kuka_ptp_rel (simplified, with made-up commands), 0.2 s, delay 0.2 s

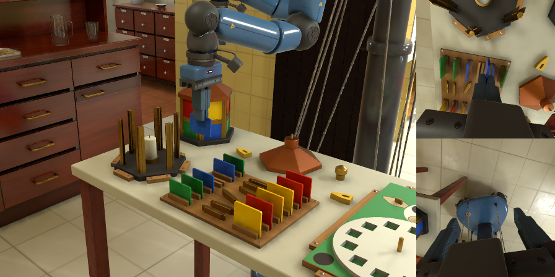R joints -17 7 107 0 -114 17, 449 -105 205, 0 0 -100, 0 -100 0, 94. L joints 54 4 103 0 -107 -78, 301 523 161, 0 1 -100, -40 -92 -1, 3. Torso joints 830. Base. Camera -34 1514 526, 28 -88 -38, -95 -31 1

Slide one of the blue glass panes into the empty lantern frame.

L: PTP_REL {A1 -6.79, A2 1.75, A3 -0.65, A4 -0.02, A5 -1.10, A6 6.78}
L: GRIP(0.0)
